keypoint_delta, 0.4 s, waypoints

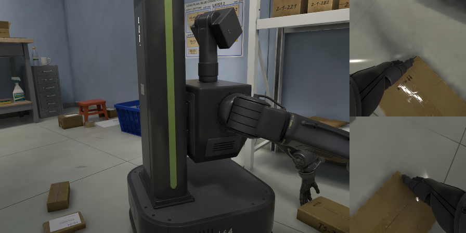R 680 600 827, -28 68 68, 51 71 -50, 28, tips 58 74 72, 27 110 91, 5 118 96, -18 110 92, -39 92 80. L 591 600 972, 49 68 -55, 22 -70 -68, 27, tips 58 -74 73, 27 -110 91, 5 -117 97, -18 -111 93, -39 -95 79. Base. Camera 673, -1 22 97, 100 3 0

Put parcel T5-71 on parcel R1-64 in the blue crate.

R495500507503504497499498502t499501500i500496504m500496503r501497503l501496503 L504500492498504504500497498t499499500i500503502m500506504r501502502l501504502
